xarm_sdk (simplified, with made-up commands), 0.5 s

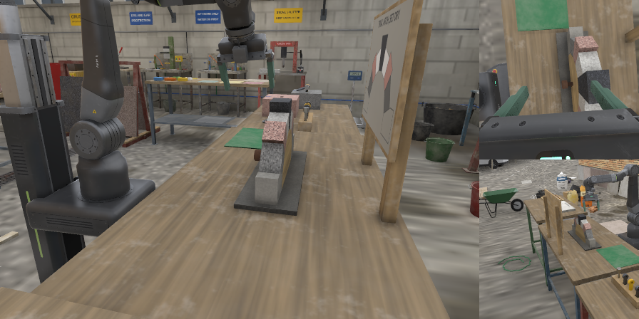R 511 21 250, 10 37 -92, 99 -5 9, 110. Base. Camera 654 -828 333, -18 93 -32, 98 19 1
arm.set_servo_cartesian([511.0, 20.9, 249.6, 174.7, -21.9, 88.9])
arm.set_gripper_position(848)
base.move(0.0, 0.0, 0.0)

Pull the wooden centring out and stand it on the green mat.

arm.set_servo_cartesian([474.3, 50.1, 129.9, 169.2, -4.4, 88.0])
arm.set_gripper_position(850)
base.move(0.2, 0.2, 0.0)
